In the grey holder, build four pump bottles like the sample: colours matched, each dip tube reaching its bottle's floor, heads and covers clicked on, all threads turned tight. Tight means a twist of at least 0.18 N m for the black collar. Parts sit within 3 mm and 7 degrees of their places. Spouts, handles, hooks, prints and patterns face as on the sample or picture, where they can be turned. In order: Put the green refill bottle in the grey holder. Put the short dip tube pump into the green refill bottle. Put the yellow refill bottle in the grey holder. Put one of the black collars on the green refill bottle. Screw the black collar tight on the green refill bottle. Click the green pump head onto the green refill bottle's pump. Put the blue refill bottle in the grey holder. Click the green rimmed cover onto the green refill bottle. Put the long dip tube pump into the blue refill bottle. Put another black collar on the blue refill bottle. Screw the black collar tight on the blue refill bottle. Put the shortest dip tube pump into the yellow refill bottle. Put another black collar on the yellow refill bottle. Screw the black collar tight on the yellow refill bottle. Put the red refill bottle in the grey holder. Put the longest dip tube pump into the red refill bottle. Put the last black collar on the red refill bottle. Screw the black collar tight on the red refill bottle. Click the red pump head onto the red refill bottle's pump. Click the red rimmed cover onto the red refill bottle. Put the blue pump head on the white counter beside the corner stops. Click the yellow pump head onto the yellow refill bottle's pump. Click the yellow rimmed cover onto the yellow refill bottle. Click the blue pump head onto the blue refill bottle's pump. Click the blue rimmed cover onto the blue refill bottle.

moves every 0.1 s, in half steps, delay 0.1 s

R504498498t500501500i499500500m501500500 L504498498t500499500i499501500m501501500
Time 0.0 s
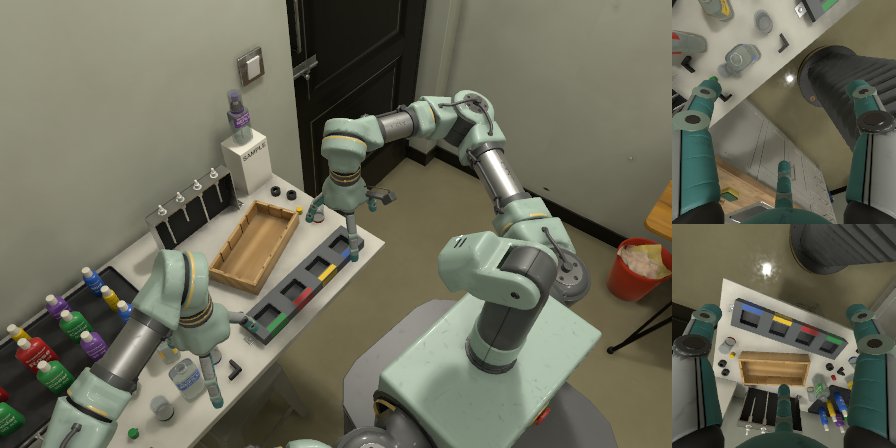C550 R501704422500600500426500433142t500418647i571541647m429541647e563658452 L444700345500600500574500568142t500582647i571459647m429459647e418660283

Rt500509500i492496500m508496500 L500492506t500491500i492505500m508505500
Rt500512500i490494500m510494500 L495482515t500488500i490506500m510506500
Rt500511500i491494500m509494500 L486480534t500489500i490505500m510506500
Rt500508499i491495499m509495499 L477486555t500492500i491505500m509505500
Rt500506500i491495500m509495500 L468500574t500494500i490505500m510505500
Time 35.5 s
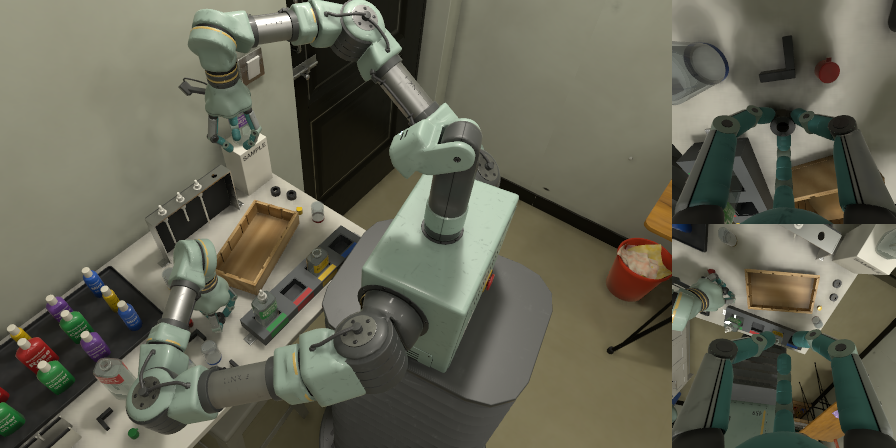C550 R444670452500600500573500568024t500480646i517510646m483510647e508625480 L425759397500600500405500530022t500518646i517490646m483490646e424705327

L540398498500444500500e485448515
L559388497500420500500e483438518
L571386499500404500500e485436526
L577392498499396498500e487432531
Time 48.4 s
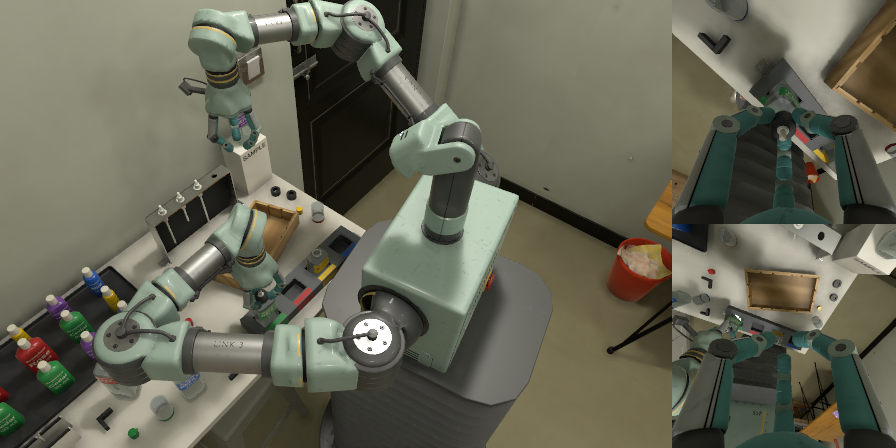C550 R444670452500600500573500568024t500480646i517510646m483510647e508625480 L454734396500600500444500583023t500519646i517490646m483491646e420673336

L502498499501632502500t500491496m512506494
L504498498501632502500t500490496i487508493m514507493
L502498499500632500500t500491496i488508494m512506494
L502498499500632500500i489507495m511505495
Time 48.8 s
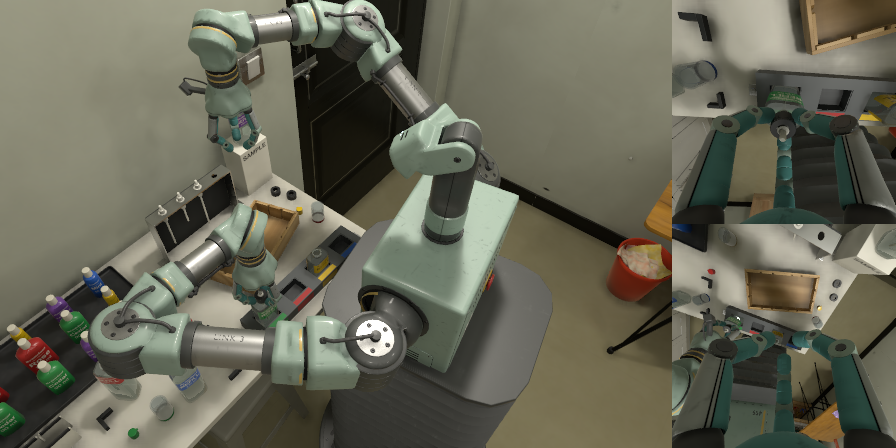C550 R444670452500600500573500568024t500480646i517510646m483510647e508625480 L454734396500600500520500598023t500519646i517490646m483491646e420667336

L502498499500632500500i489508494m512505494
L502496499500632500500
L502498499500632500500t500492497i489507495
L503498501501632502500t500491496i488507494m512506494
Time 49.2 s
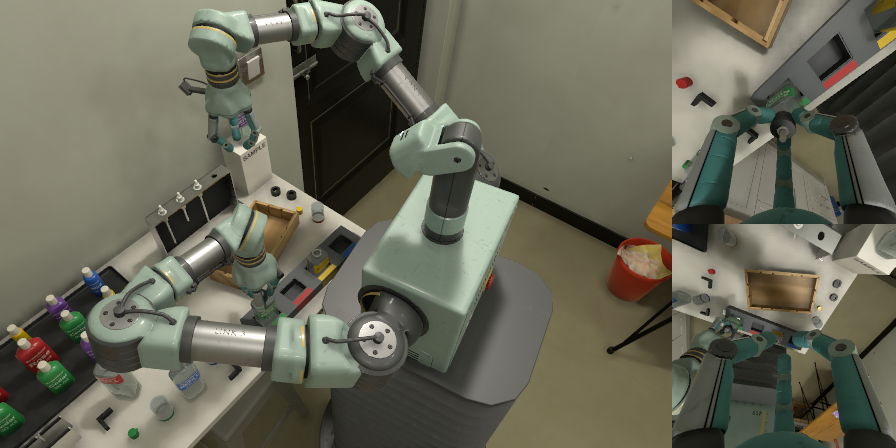C550 R444670452500600500573500568024t500480646i517510646m483510647e508625480 L454734396500600500584500554023t500519646i517490646m483490646e421661336

L503498501501632502500
L504498500501632502500
L502498499498632501500
L502498499498632501500t500492497m511505495
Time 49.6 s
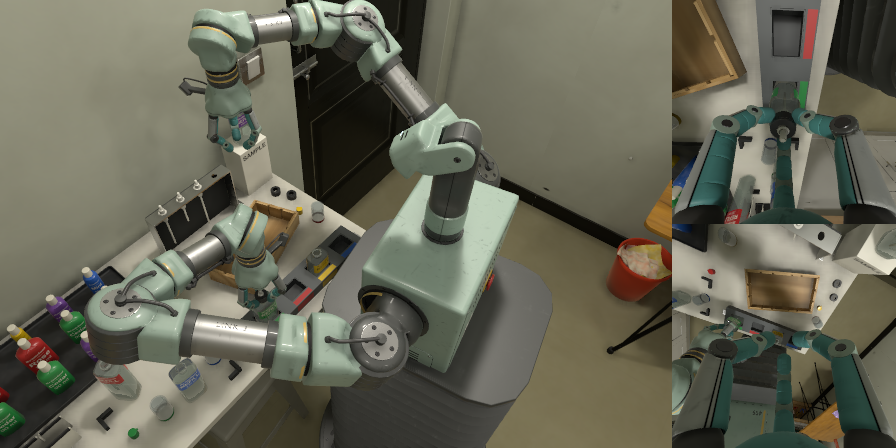C550 R444670452500600500573500568024t500480646i517510646m483510647e508625479 L454734396500600501597500477023t500519646i517490646m483490646e422656337

L502496499500632500500
L502498499500624500500
L502498499500588500500
hold
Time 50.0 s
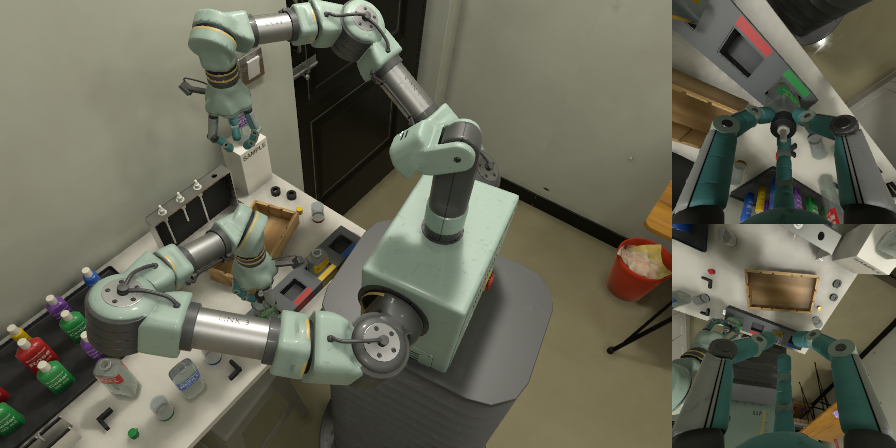C550 R444670452500600500573500568024t500480646i517510646m483510647e508625479 L454734396500600500552500414023t500519646i517490646m483490646e423652338

L503498501500514500500
hold
hold
L504496498500494500500t500494497i492505496m508504496
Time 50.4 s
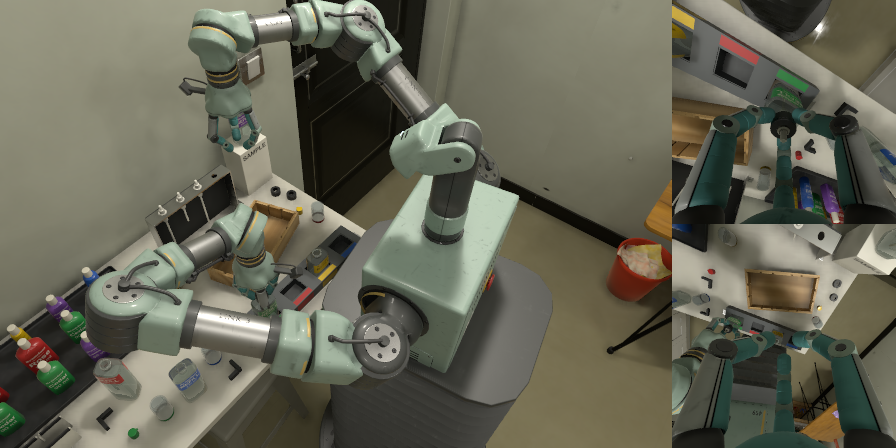C550 R444670452500600500573500568024t500480646i517510646m483510647e508625479 L454734396500600500533500406023t500519646i517490646m483490646e424651338

L504496498500488500500t500498499i497502499m503501499
L504498498500474500500t500501500i501500500m499500500
L502498499501456502500t500502500i502499500m498499500
L502498499500424500500t500503500i502498500m497498500
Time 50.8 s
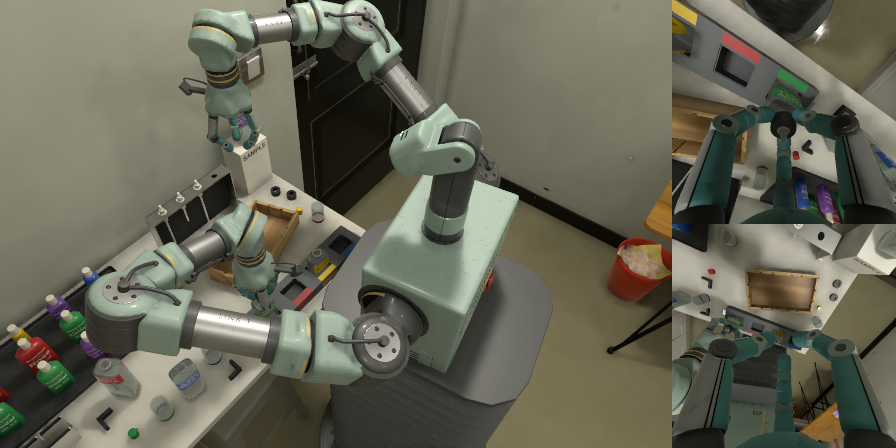C550 R444670452500600500573500568024t500480646i517510646m483510647e508625480 L454734396500600500540500408025t500520646i518490647m483490647e423651338

L502498499500396500500t500503500i503498500m497498500
L503498501500378500500t500503500i502499500m497498500
L503498501500372500500
L504498500500370500500
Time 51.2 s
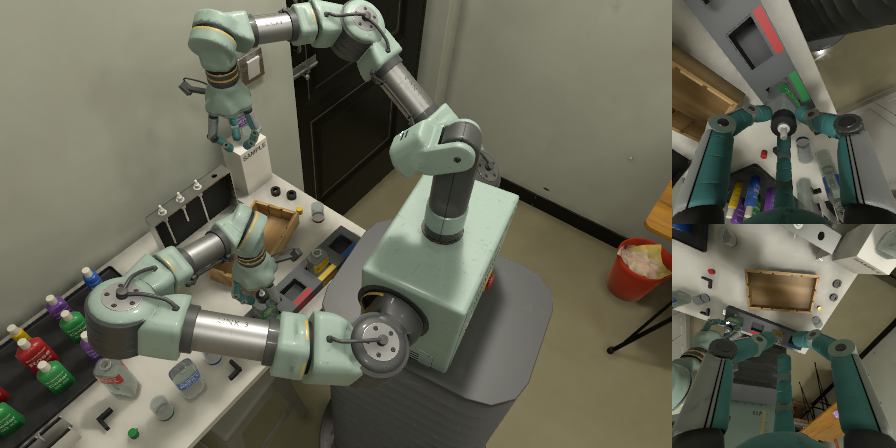C550 R444670452500600500573500568024t500480646i517510646m483510647e508625480 L454734396500600500582500442032t500524646i521488647m479488647e422654337

L502498499500370500500t500501500
L504498498500370500500i500499500
L502496499500370500500
L504498498500370500500
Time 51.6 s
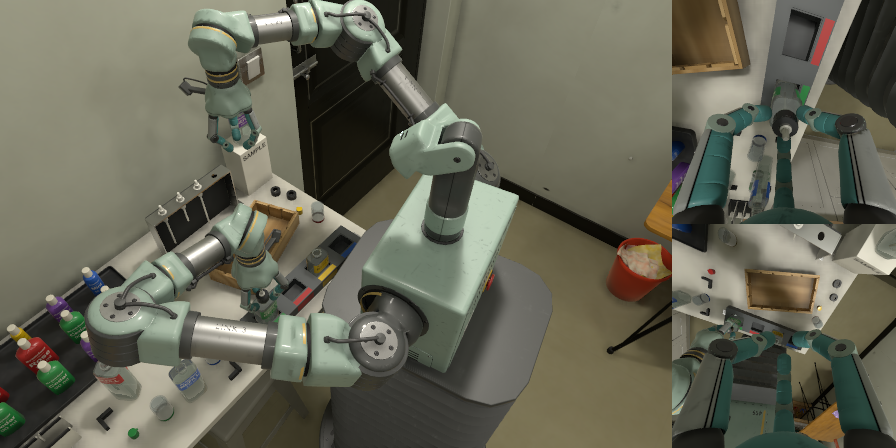C550 R444670452500600500573500568024t500480646i517510646m483510647e508625480 L454734396500600500600500508034t500525646i521488647m478487647e421659337

L502498499500370500500
L502498499500370500500
L503498501500370500500
L504498500500370500500
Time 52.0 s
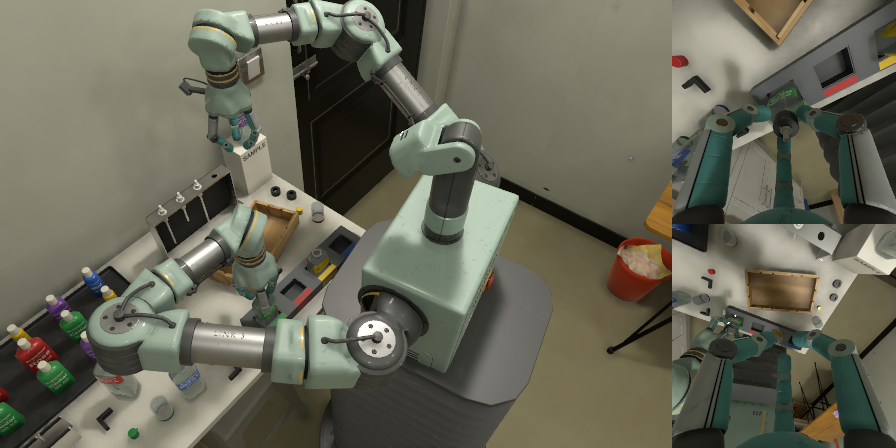C550 R444670452500600500573500568024t500480646i517510646m483510647e508625480 L454734396500600500557500582034t500525646i521487647m478487647e420665336

L504498500500370500500
L504498498500370500500
L502498499500370500500
L502498499500370500500
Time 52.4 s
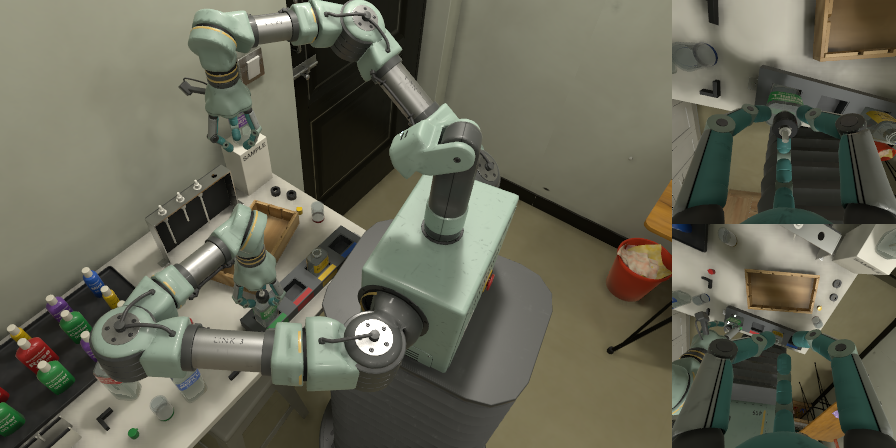C550 R444670452500600500573500568024t500480646i517510646m483510647e508625480 L454734396500600501482499598034t500525646i521487647m478487647e420671336

L502498499500370500500
L503496501500370500500
L504498500500372500500
L504498500500372500500
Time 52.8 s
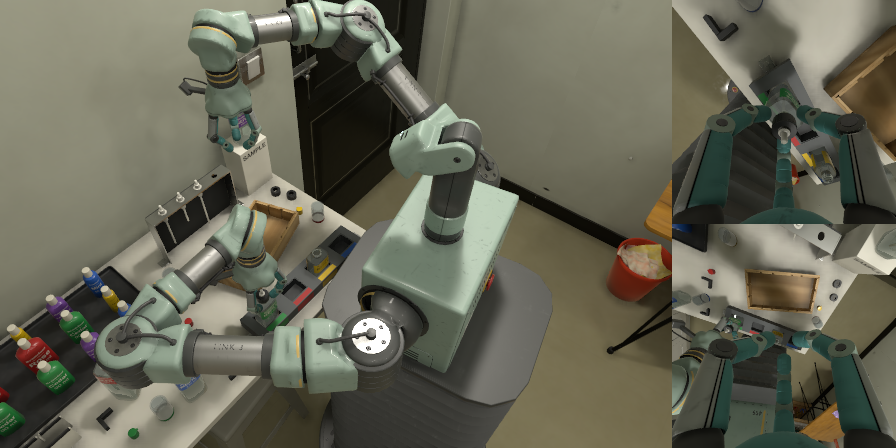C550 R444670452500600500573500568024t500480646i517510646m483510647e508625480 L454734396500600501423500564034t500525646i521487647m478487647e420677335

L504498498500370500500
L502498499500370500500
L502498499500370500500
L503498501499370498500
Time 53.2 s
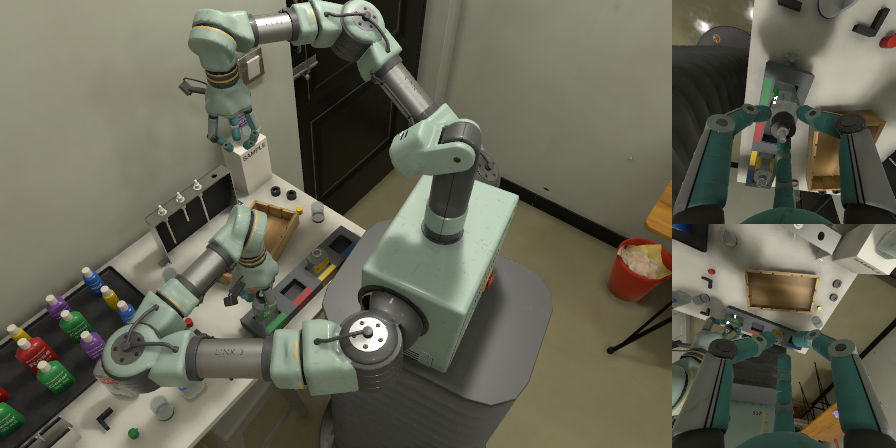C550 R444670452500600500573500568024t500480646i517510646m483510647e508625480 L454734396500600501402500481034t500525646i521487647m478487647e420684336

L503498501499370498500
L503498501500370500500
L502498499500378500500
L504498498500414500500
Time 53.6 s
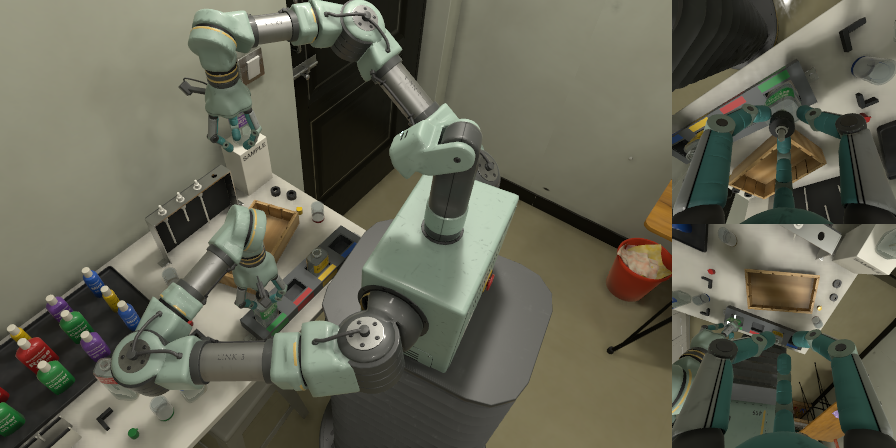C550 R444670452500600500573500568024t500480646i517510646m483510647e508625480 L454734396500600500445500417034t500525646i521487647m478487647e421691337

hold
hold
hold
hold
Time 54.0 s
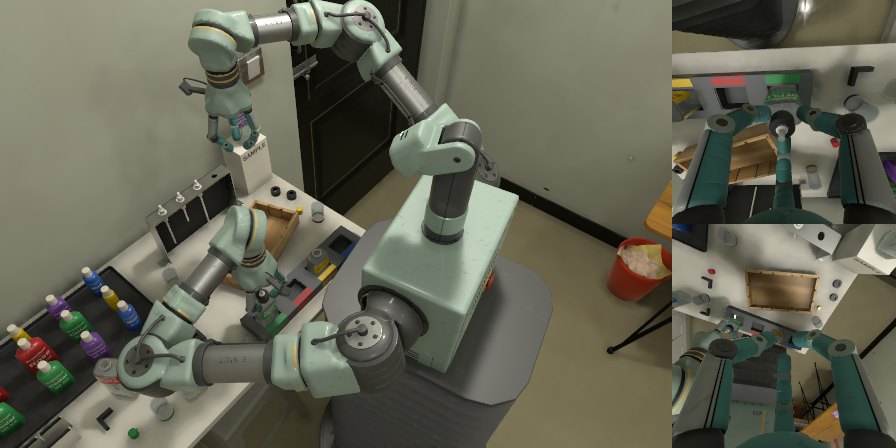C550 R444670452500600500573500568024t500480646i517510646m483510647e508625480 L454734396500600500479500402034t500525646i521487647m478487647e421695338

L503496501500504500500t500495500i496503500m504503500
L503496501500510500500
L502498499500516500500t500495500i496503500m504503500
L502498499500526500500t500495500i495503500m505502500
L502498499501558502500t500497499i495503498m505503498
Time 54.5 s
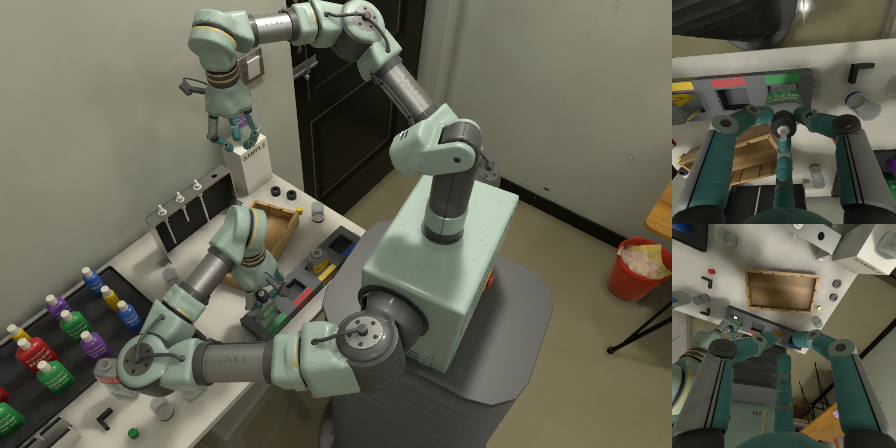C550 R444670452500600500573500568024t500480646i517510646m483510647e508625480 L454734396500600500475500403027t500521647i519489647m481490647e421694338

L502498499501596502500t500488494i484510491m516509491
L502498499501622502500t500480489i475516483m526514483
L502498499500630500500t500478487i473517480m529515480
L503498501500632500500t500479488i474517481m528514481
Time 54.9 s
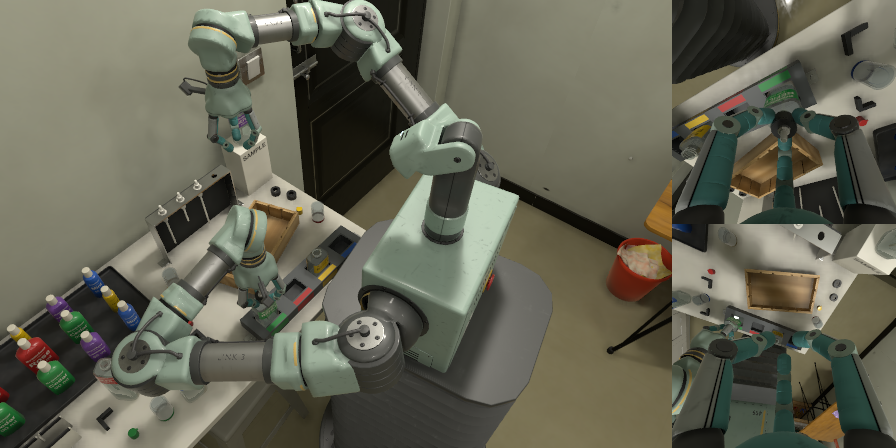C550 R444670452500600500573500568024t500480646i517510646m483510647e508625480 L454734396500600501433500426022t500519646i516490646m483492646e420689337

L503498501498632501500
L504498498499632503500
L504496498500632500500
L504496498500632500500
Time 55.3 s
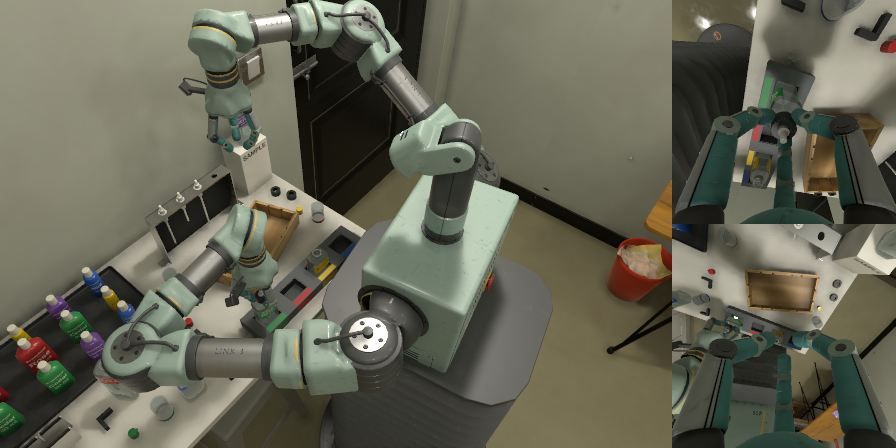C550 R444670452500600500573500568024t500480646i517510646m483510647e508625480 L454735396500600500400500497021t500518645i516490646m483492646e420682336

L502498499500632500500
L502498499501632502500
L502498499500632500500
L502498499500632500500
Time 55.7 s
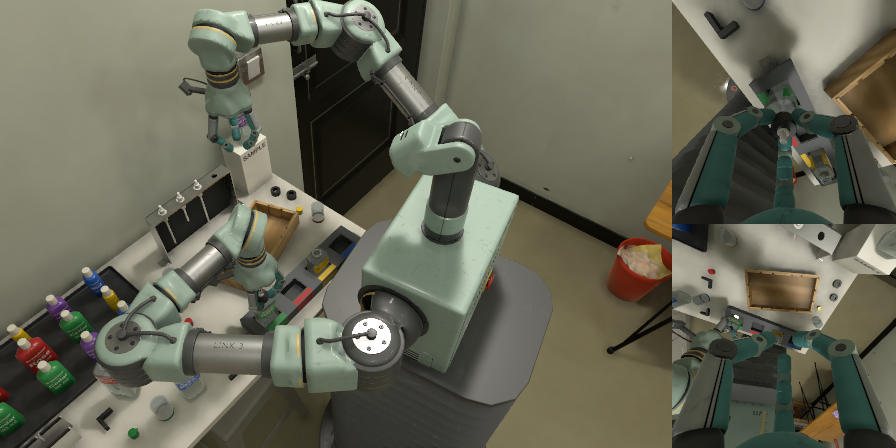C550 R444670452500600500573500568024t500480646i517510646m483510647e508625480 L454735396500600500422500562021t500518645i516490646m483492646e420675336

L502498499500632500500
L503498501501632502500
L503498501501632502500i475518482m529513482
L502498499501632502500
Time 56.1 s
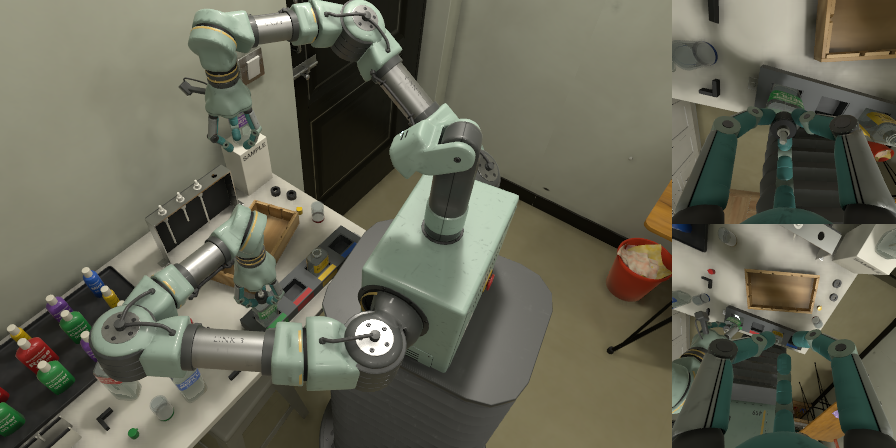C550 R444670452500600500573500568024t500480646i517510646m483510647e508625480 L454735396500600500490500599021t500518645i516490646m483492646e420668336

L502500499500632500500
L502504499500632500500
L502506499498632501500
L502506499501632502500
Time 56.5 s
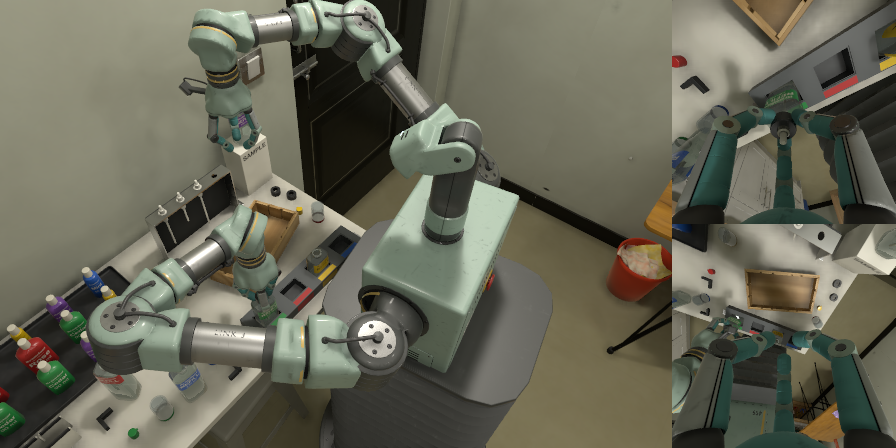C550 R444670452500600500573500568024t500480646i517510646m483510647e508625480 L454735396500600501565499576021t500518645i516490646m483491646e421663336

L502506499501632502500
L502506499500632500500
L500506500498634501500
L500506500498634501500
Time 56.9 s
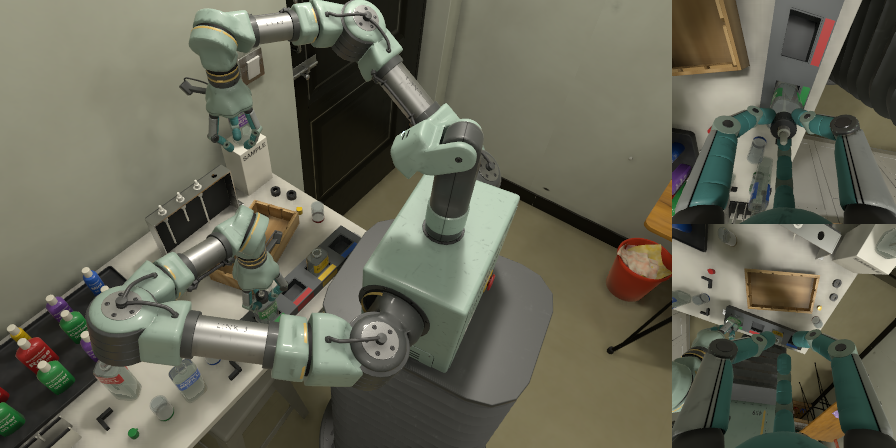C550 R444670452500600500573500568024t500480646i517510646m483510647e508625480 L455735396500600501600500497021t500518645i516490646m484491646e422658337

L499504498500632500500
L501504497500632500500
L501504497500624500500
L502504499500588500500
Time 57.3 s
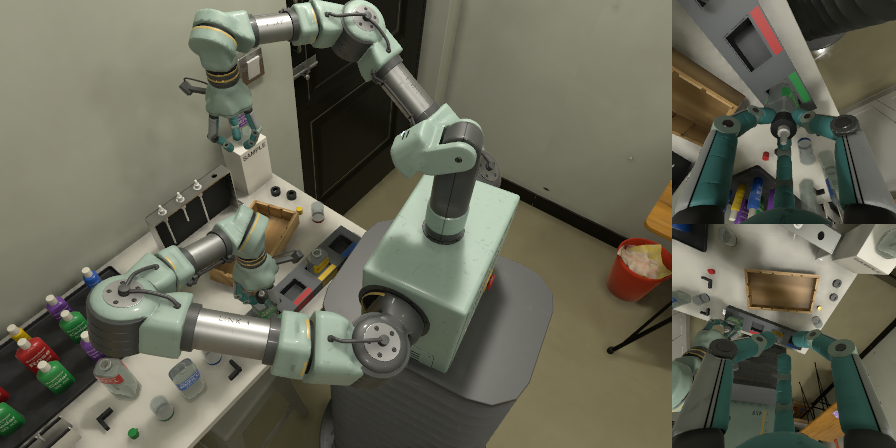C550 R444670452500600500573500568024t500480646i517510646m483510647e508625479 L454735396500600500574500433021t500518645i516491646m484491646e423653338

L502504499500544500500
L502504499
hold
hold
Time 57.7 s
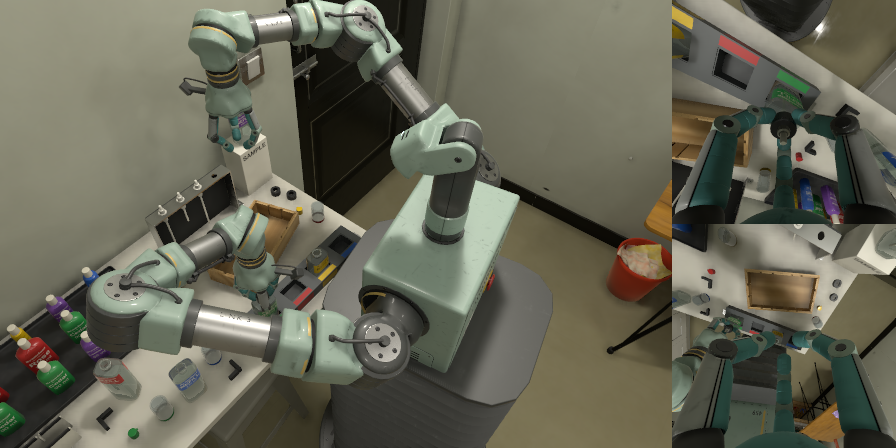C550 R444670452500600500573500568024t500480646i517510646m483510647e508625479 L454736396500600501534500406021t500518645i517491646m484491646e424651339

L502504499500496500500t500489495i486509492m515507492
L502504499500488500500t500501500i499500500m501500500
L502502499500474500500t500502500i501499500m499499500
L501500497500456500500t500502500i502499500m498499500
L502500499500430500500t500502500i502499500m498499500
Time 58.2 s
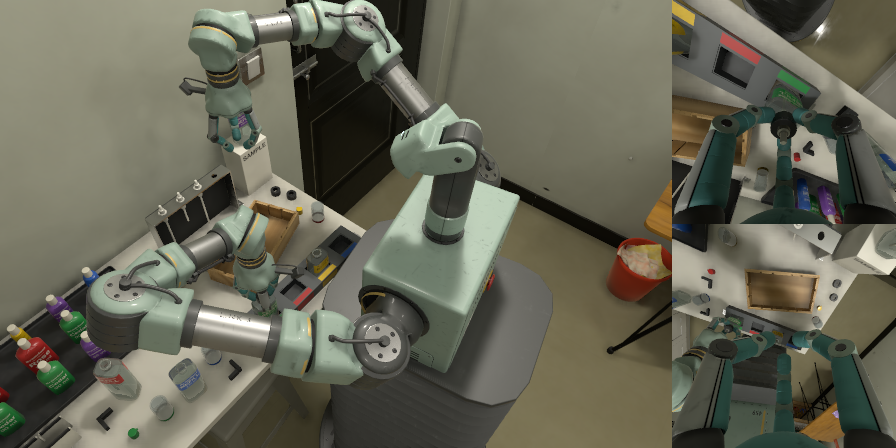C550 R444670452500600500573500568024t500480646i517510646m483510647e508625479 L454736397500600501539501408024t500520646i518490646m483490646e423651339

L502498499500408500500
L504496498500394500500i501498500m498500500
L504494498500388500500i500498500
L504494498500388500500i501499500m498499500
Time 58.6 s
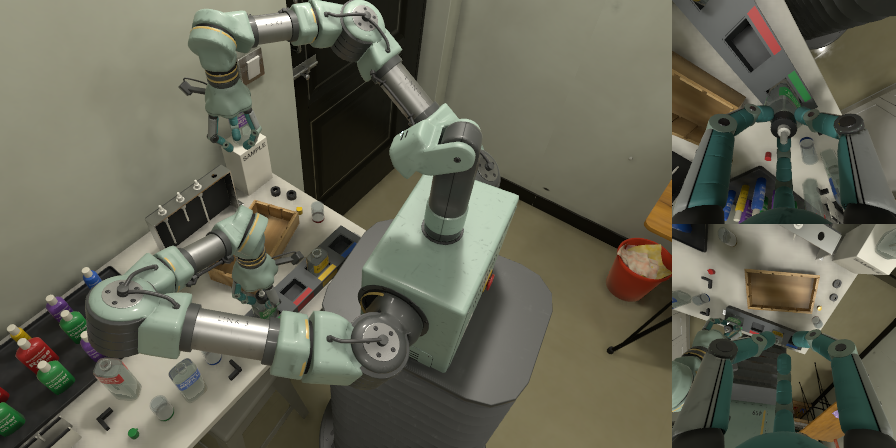C550 R444670452500600500573500568024t500480646i517510646m483510647e508625479 L454736396500600501572500430028t500522646i520490646m482489646e423654338

L502494499500388500500t500502500i501499500m498498500
L502496499500388500500t500502501
L503496501500390500500m499499501
L503498501500390500500t500501501
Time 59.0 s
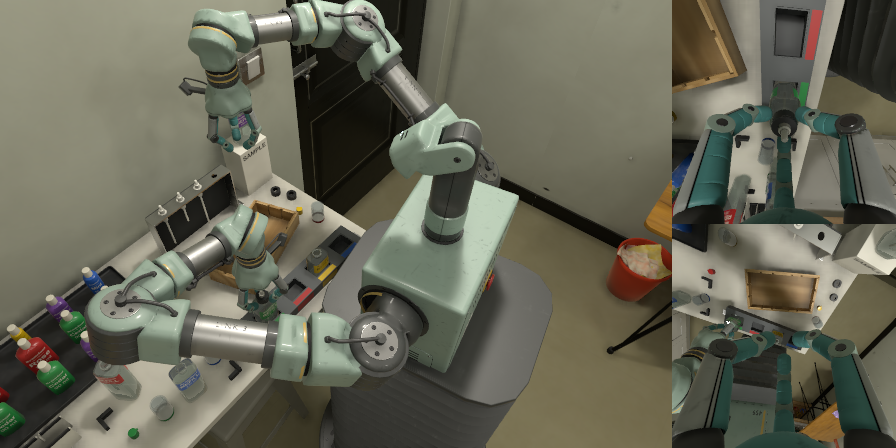C550 R444670452500600500573500568024t500480646i517510646m483510647e508625480 L454735396500600500600500491031t500523646i521488646m479488646e422658337

L504498498500396500500t500501500
L502498499500426500500
L504498498500462500500
hold
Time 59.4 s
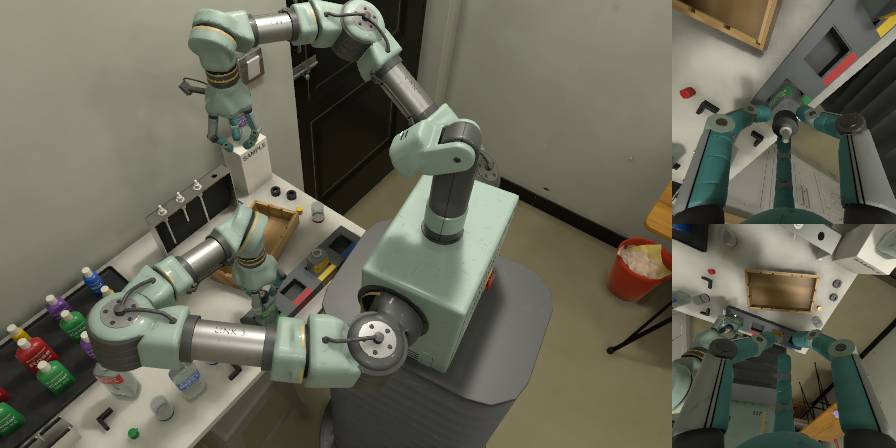C550 R444670452500600500573500568024t500480646i517510646m483510647e508625480 L454735396500600500584500553033t500525647i521488646m479488647e421662336

hold
L503498501
L503498501500502500500t500496501i498502501m504502500
L503498501500506500500t500495501i497502501m505503500
L502498499500510500500t500495500i496502500m505503500
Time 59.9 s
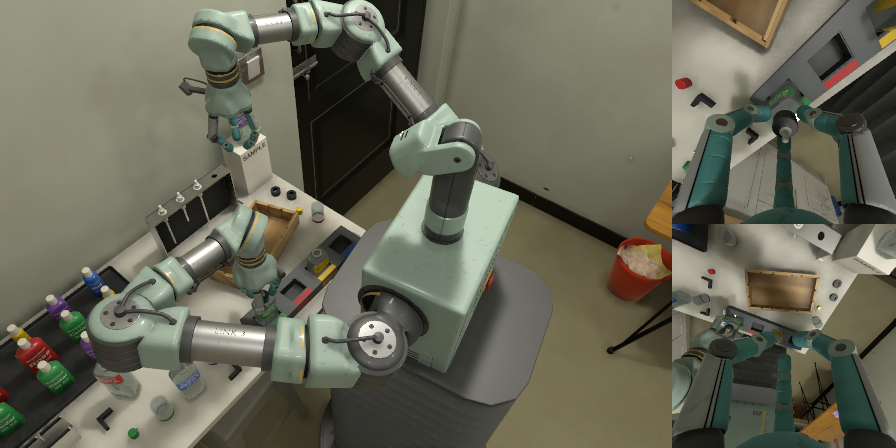C550 R444670452500600500573500568024t500480646i517510646m483510647e508625480 L454735396500600500579500561033t500525647i521488646m479488647e421662336

L502496499500516500500t500493500i495503500m505503500
L502498499500520500500t500499499i495503499m501500499
L502504499500520500500t500494497i494504497m507504496
L502512499500526500500t500485492i483510490m519511489
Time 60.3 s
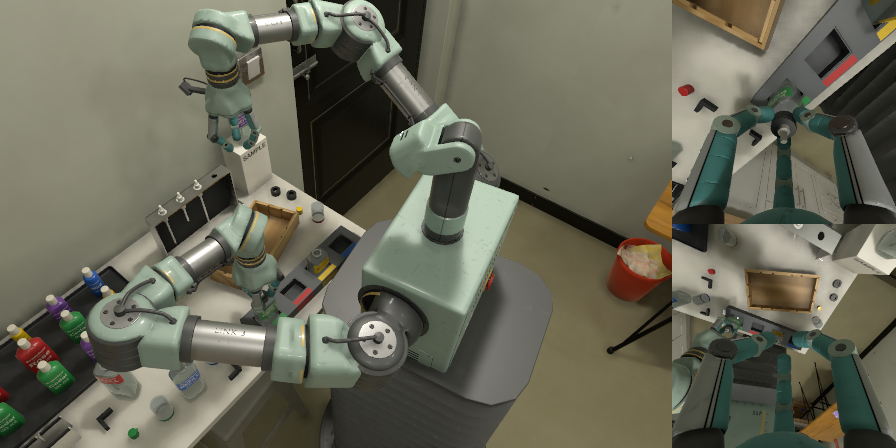C550 R444670452500600500573500568024t500480646i517510646m483510647e508625480 L454735396500600500584500555025t500520648i518489647m482490648e421662336

L503510501500556500500t500481491i480512488m523513487
L502508499500586500500t500480490i479513486m525513485
L502502499501582502500t500478489i477515485m527514483
L501496497501560502500t500477487i475517482m530515480
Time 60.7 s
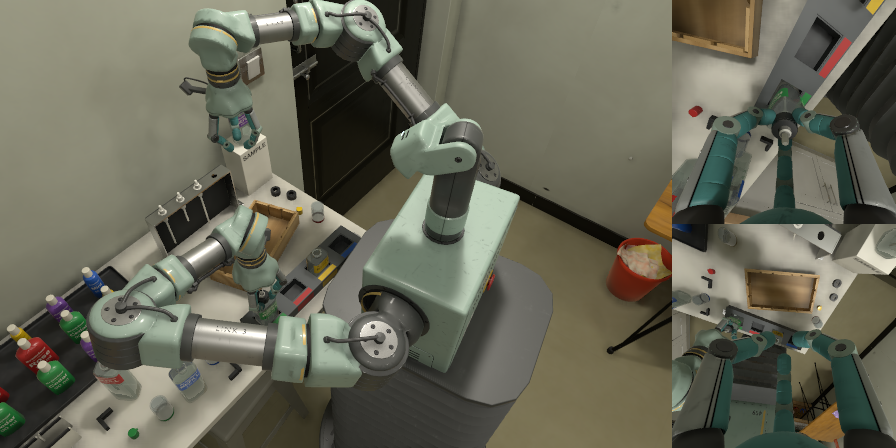C550 R444670452500600500573500568024t500480646i517510646m483510647e508625480 L454736397500600500596500528022t500519646i515490646m483492646e421660337

L501494497500544500500
L501494497500546500500
L502496499500548500500t500483492i482514489m524511487
L503496501501544502500t500484493i483513490m522510488
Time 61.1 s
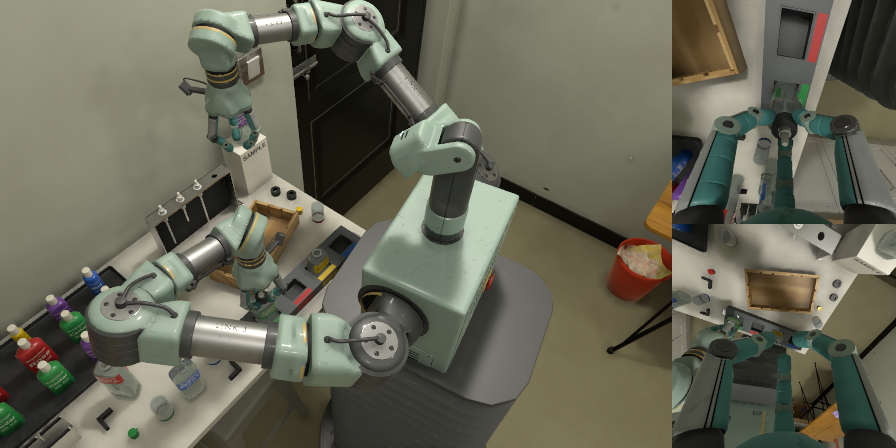C550 R444670452500600500573500568024t500480646i517510646m483510647e508625479 L454735396501600500600499494021t500519646i515490645m483491646e422658337

L503496501499530503500
Li483513489m523511487
hold
L502498499500500500500t500481491i480515487m525512485
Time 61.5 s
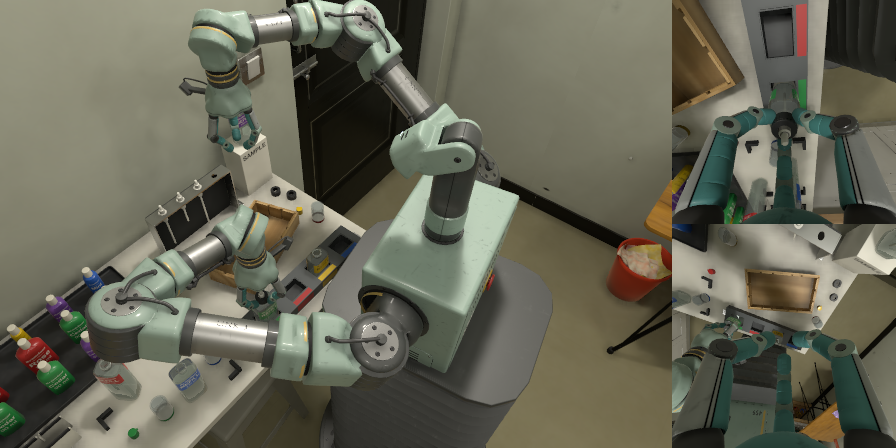C550 R444670452500600500573500568024t500480646i517510646m483510647e508625479 L454735396500600500596500474022t500519646i516490646m483491646e422656338

Lt500479489i477516484m528514482
Lt500477488i475517482m530515480
L502504499500506500500
L502510499500518500500
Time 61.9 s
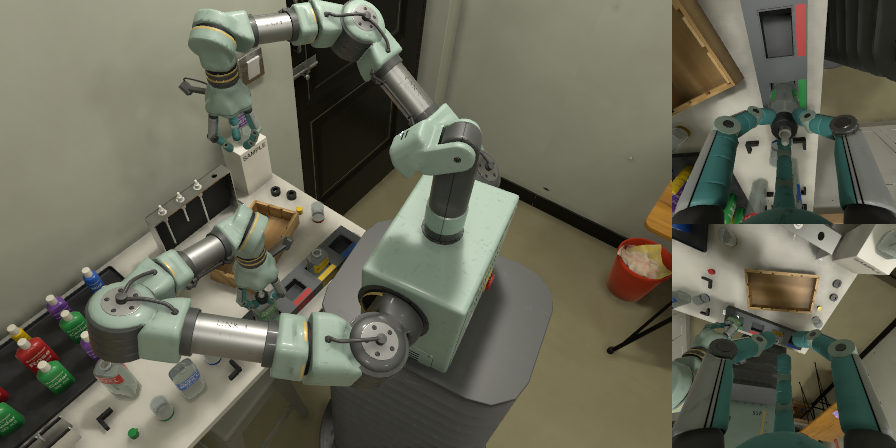C550 R444670452500600500573500568024t500480646i517510646m483510647e508625479 L454735396500600500596500474022t500519646i516490646m483491646e422657337

L502510499501552502500t500479489i477516484m527513482
L502510499501588502500t500477488i475517482m529515481
L501508497501616502500
L499506498498620501500
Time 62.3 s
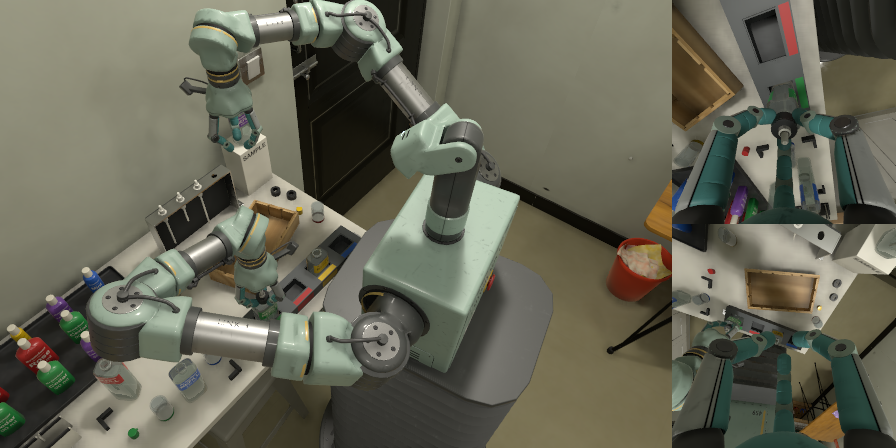C550 R444670452500600500573500568024t500480646i517510646m483510647e508625480 L455736397500600501587500450021t500519646i516490646m484491646e422655338

L501502497498594501500m529514481
L501498497498562501500
L501496497500546500500
L501496497500546500500
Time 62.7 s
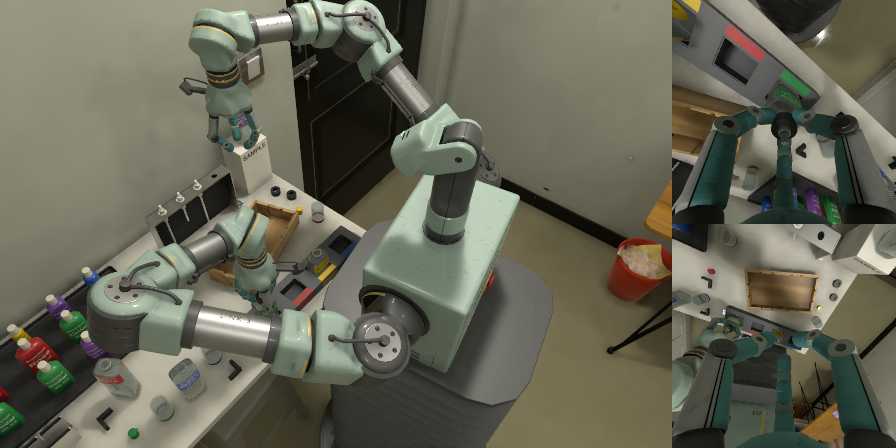C550 R444670452500600500573500568024t500480646i517510646m483510647e508625479 L454736397500600500547500412021t500519646i516490646m484491646e423652339

L502496499500548500500
L502498499500544500500t499479489i478516484m527513483
L502498499500530500500t499478488i476517483m528514482
L502498499t499477488i475518482m529514481
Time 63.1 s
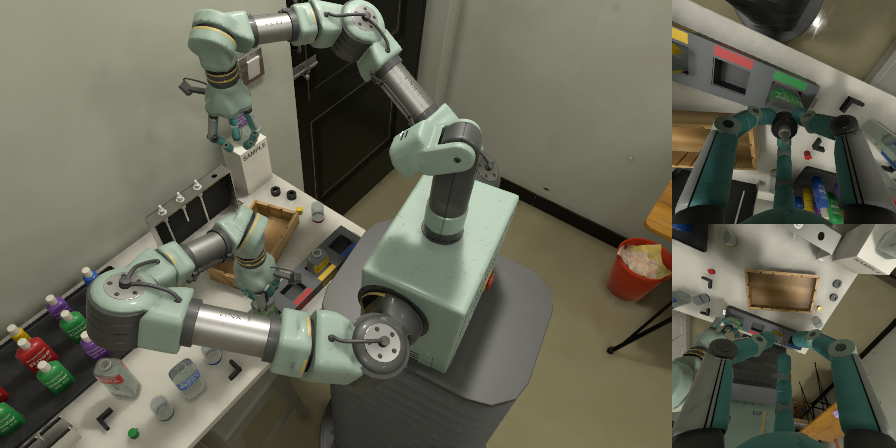C550 R444670452500600500573500568024t500480646i517510646m483510647e508625479 L454736396500600500518500402021t500519646i516490646m484491646e424650339

hold
hold
L502498499501496502500t500482492i481514488m523511487
L502498499501488502500t500494498i493505497m508504497
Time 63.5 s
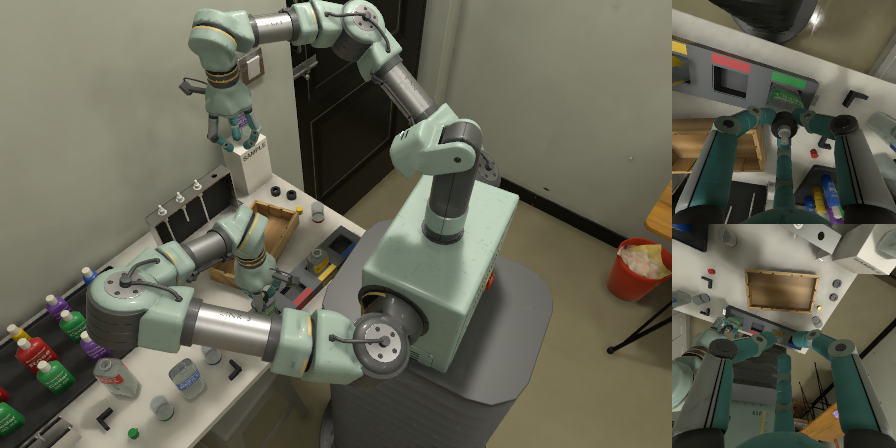C550 R444670452500600500573500568024t500480646i517510646m483510647e508625479 L454736396500600500512500401021t500519646i516490646m484491646e424650339

L502496499500474500500t500501500i500499500m499500500
L502496499500456500500t500502500i501499500m498499500
L502496499500426500500t500503499i502498499m498499499
L502494499500400500500t500503499i503498499m498499499
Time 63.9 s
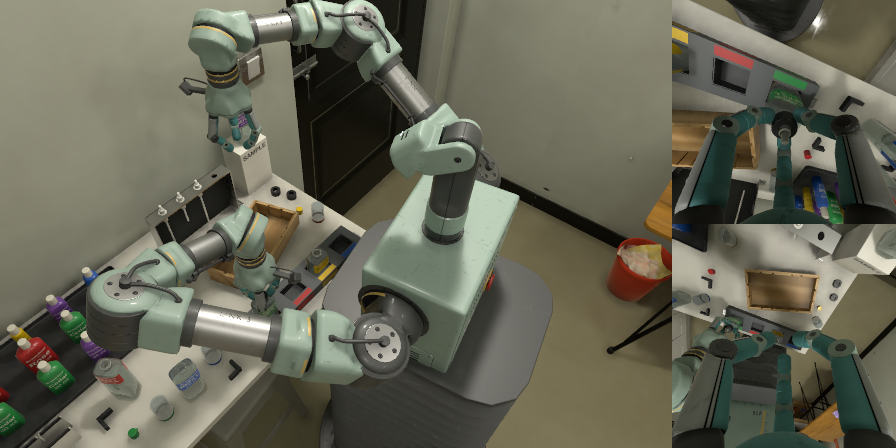C550 R444670452500600500573500568024t500480646i517510646m483510647e508625480 L454735396500600500521500402025t500521647i517490646m482490647e424650339

L504494498500380500500i502498500
L504496500500374500500m498499500e494518496
L504498500500372500500
L503498501500374500500
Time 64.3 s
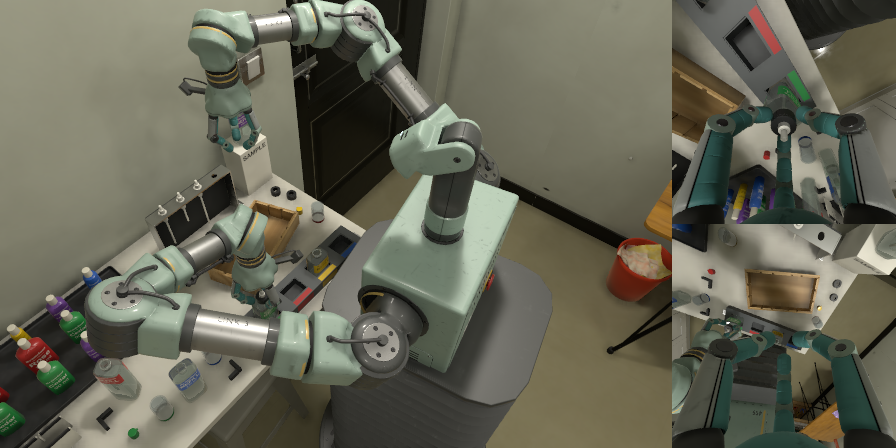C550 R444670452500600500573500568024t500480646i517510646m483510647e508625480 L454735396500600500579500439031t500524646i520488646m480489646e423653338

L502498499500372500500i501500500m499499500
L502498499500372500500t500501501
L504498498500372500500
L503498501500374500500i501500501m499499501
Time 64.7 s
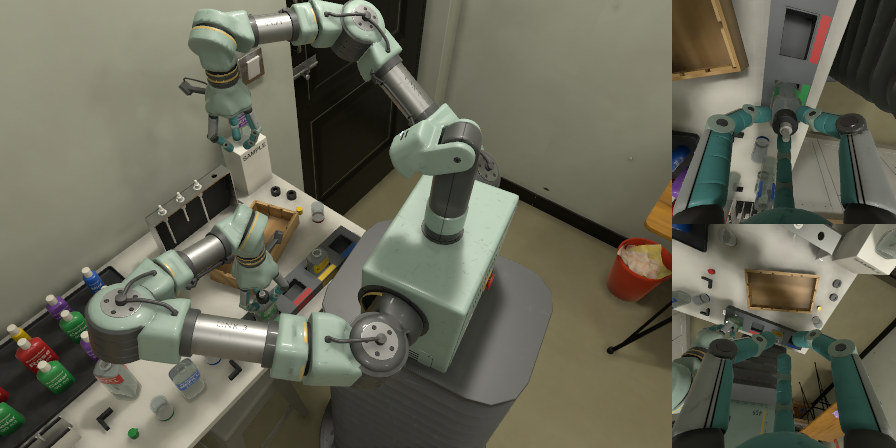C550 R444670452500600500573500568024t500480646i517510646m483510647e508625479 L454735396500600500599500512033t500525646i521488646m479488646e422658337

L504498498500372500500
L502498499500372500500
L502498499500372500500
L503498501500380500500
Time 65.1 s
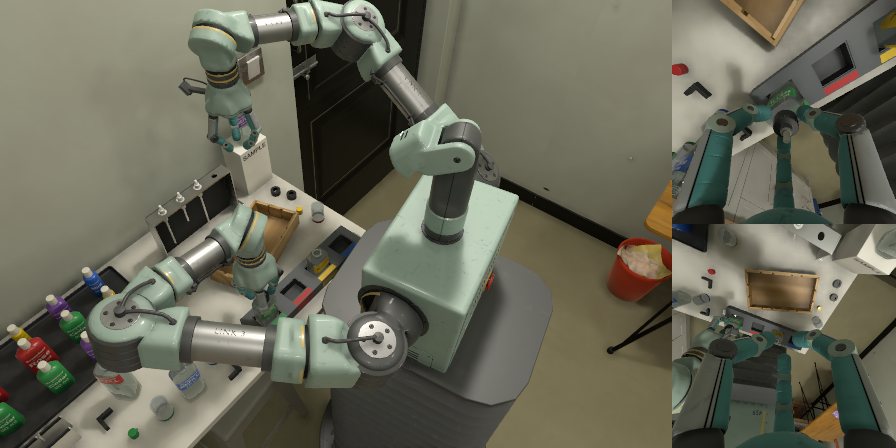C550 R444670452500600500573500568024t500480646i517510646m483510647e508625479 L454735396500600500563500578035t500525647i522487647m478487647e421663336

L503498501500416500500
hold
L502498499501488502500
hold
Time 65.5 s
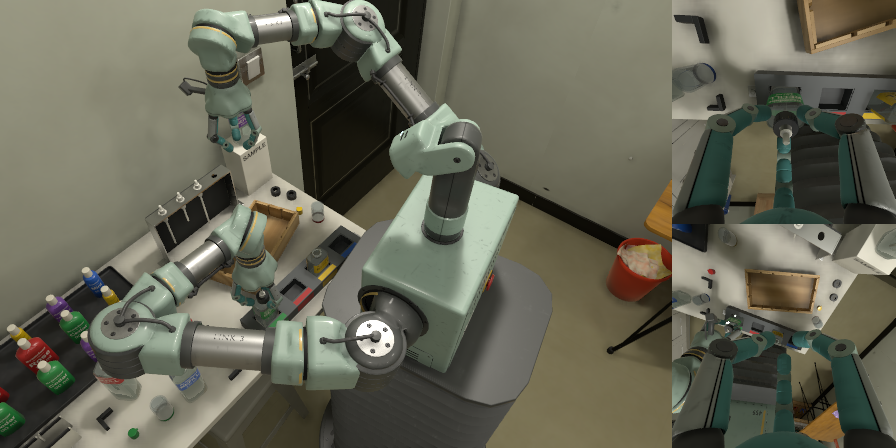C550 R444670452500600500573500568024t500480646i517510646m483510647e508625479 L454735396500600500512500599035t500525647i522487647m478487647e420667336

hold
hold
L504496500500506500500t500495500i496503500m504503500
L504496500500510500500t500494500i495503500m505503500
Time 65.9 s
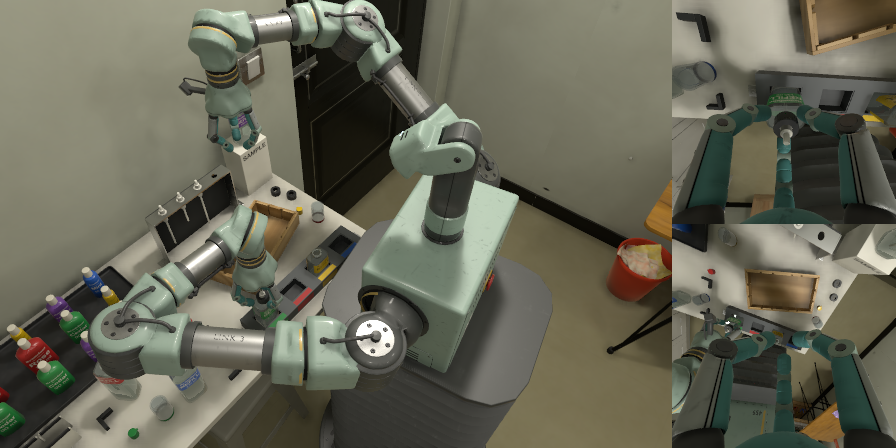C550 R444670452500600500573500568024t500480646i517510646m483510647e508625479 L454735396500600501511499599035t500525647i522487647m478487647e420667336

L504498500500516500500t500494500i495503500m505503500
L502500499500520500500i495503500m505503500
L502506499500520500500t500500499i495503499m501501499
L502510499500524500500t500494497i493504496m508504496
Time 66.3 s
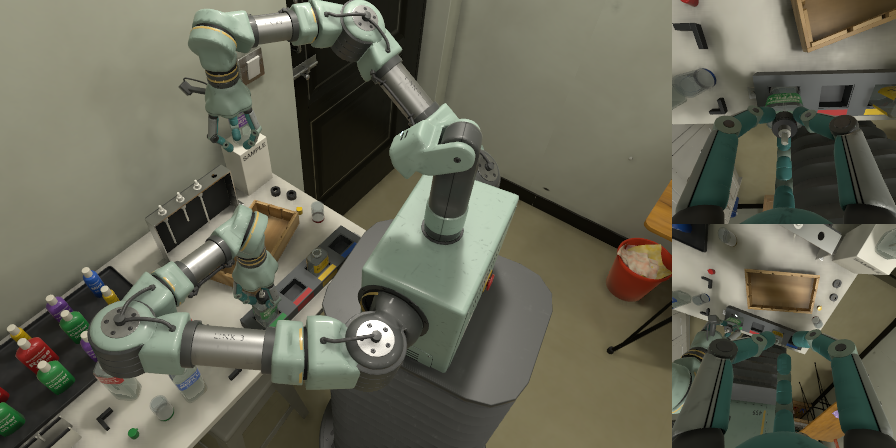C550 R444670452500600500573500568024t500480646i517510646m483510647e508625479 L454735396500600501519499598025t500521647i517490647m481489648e420667336

L502512499498546501500t500484492i484509490m519510489
L502508499498572501500t500476488i476514483m529515481
L502508499498590501500t500475487i473516481m531517479
L501508497500598500500m532516479
